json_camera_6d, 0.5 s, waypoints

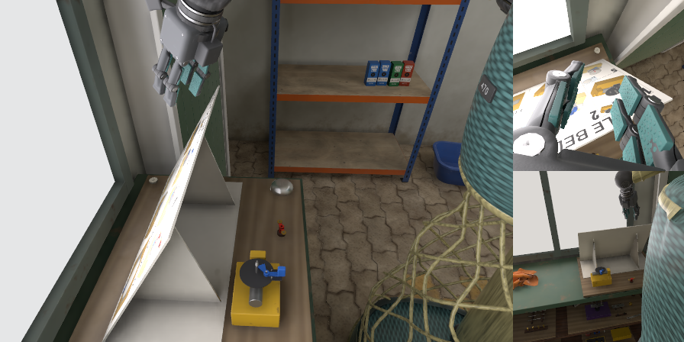R -137 -152 615, -37 49 79, 66 -46 59, 44. Camera 580, 0 -79 -61
{"arm": {"position": [-0.137, -0.152, 0.615], "rotation": [-0.651, -0.743, 0.155, 0.665, -0.460, 0.589], "gripper": 0.044}}

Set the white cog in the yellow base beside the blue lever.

{"arm": {"position": [-0.224, -0.081, 0.776], "rotation": [-0.543, -0.803, 0.245, 0.787, -0.385, 0.482], "gripper": 0.044}}
